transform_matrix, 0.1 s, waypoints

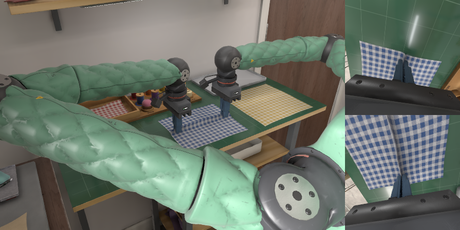R 571 -35 18, -1 0 -100, 100 -1 -1, 2. L 578 162 18, -1 0 -100, 100 -1 -1, 2. Base. Camera -142 564 574, 75 -40 -52, -49 -87 -4
right matrix: 0.014 1.000 -0.007 0.571 1.000 -0.014 0.001 -0.035 0.001 -0.007 -1.000 0.018; gripper: 0.002
left matrix: 0.012 1.000 -0.006 0.578 1.000 -0.012 0.002 0.162 0.002 -0.006 -1.000 0.018; gripper: 0.002
base: 0.000 0.000 0.000

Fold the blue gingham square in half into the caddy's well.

right matrix: 0.014 1.000 0.000 0.570 1.000 -0.014 -0.002 -0.035 -0.002 0.000 -1.000 0.045; gripper: 0.005
left matrix: 0.013 1.000 -0.003 0.578 1.000 -0.013 0.003 0.162 0.003 -0.003 -1.000 0.045; gripper: 0.006
